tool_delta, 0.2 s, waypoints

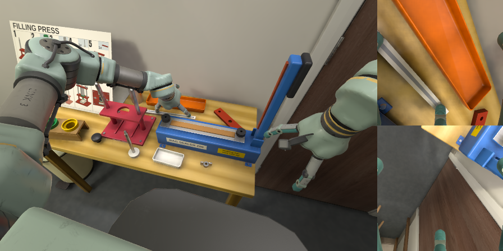R 272 407 243, 1 99 17, 25 -17 95, 142, tips 0 -82 147, 71 41 147, -71 41 147. L -65 573 600, 10 84 53, 16 -54 83, 142, tips 0 82 147, 71 -40 146, -71 -40 147. Base. Head 17 50. Camera 1478, 0 77 64, 100 0 0

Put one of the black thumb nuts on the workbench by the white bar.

R500500500 L499492496500500501500t500500500i501499500m501500500 B500500500 E499500
